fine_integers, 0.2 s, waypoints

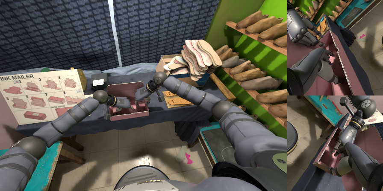R 516 -75 821, 9 -6 -99, 2 100 -6, 28, tips 15 16 125, 15 74 126, 6 43 74, -10 40 66, -21 39 60. L 518 36 765, 15 1 -99, -7 100 0, 60, tips 11 3 124, 14 -98 125, 6 -44 73, -10 -41 65, -21 -40 58. Base. Head -10 50. Camera 119 -15 1378, 64 -11 -76, -17 -98 0
51551,-7503,82086,234,30472,-855,2785,1458,1592,12464,1517,7433,12552,625,4322,7418,-967,4002,6600,-2141,3863,5984,51835,3566,76516,-991,29862,27,5961,1053,347,12407,1371,-9832,12534,597,-4396,7276,-979,-4078,6468,-2098,-3967,5839,0,0,0,-1757,8717

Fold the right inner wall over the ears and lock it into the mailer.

51783,-7341,81886,106,30622,-464,995,1656,3210,12267,1483,7354,12543,623,4334,7396,-972,4000,6597,-2120,3858,5987,51907,4027,74922,-1046,29928,128,5887,1559,269,12460,1442,-9730,12514,598,-4397,7287,-983,-4077,6480,-2144,-3974,5753,2,2,3,-1808,8705
